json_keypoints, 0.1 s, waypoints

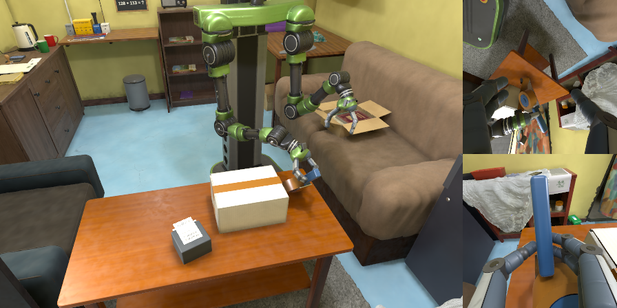R 641 -54 178, 89 -15 -43, -16 -99 0, 16, tips 0 -11 143, 12 22 146, -12 21 146. L 461 239 252, 26 -39 -88, 88 47 4, 100, tips 0 59 146, 12 -58 147, -12 -58 146. Base. Camera 1362 -711 956, -75 32 -58, 40 92 -2
{"right": {"points": [534.2, -36.0, 229.9, 644.0, -36.3, 178.3, 638.1, -71.5, 178.3], "thumb": [0.0, -11.2, 143.4], "index": [11.5, 21.8, 146.2], "middle": [-11.5, 21.4, 145.7]}, "left": {"points": [430.7, 286.1, 357.6, 514.2, 267.2, 254.3, 408.8, 210.3, 249.2], "thumb": [0.0, 59.2, 145.7], "index": [11.5, -57.6, 146.7], "middle": [-11.5, -57.9, 146.4]}, "base": [0.0, 0.0, 0.000]}

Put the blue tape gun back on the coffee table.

{"right": {"points": [642.5, -51.4, 204.5, 714.9, -53.4, 108.2, 711.5, -74.1, 108.4], "thumb": [0.0, 12.8, 130.4], "index": [11.5, -2.2, 137.2], "middle": [-11.5, 1.8, 137.8]}, "left": {"points": [431.4, 285.8, 358.0, 514.9, 266.9, 254.6, 409.4, 210.0, 249.5], "thumb": [0.0, 59.5, 145.7], "index": [11.5, -58.0, 146.6], "middle": [-11.5, -58.3, 146.3]}, "base": [0.0, -0.1, -0.001]}
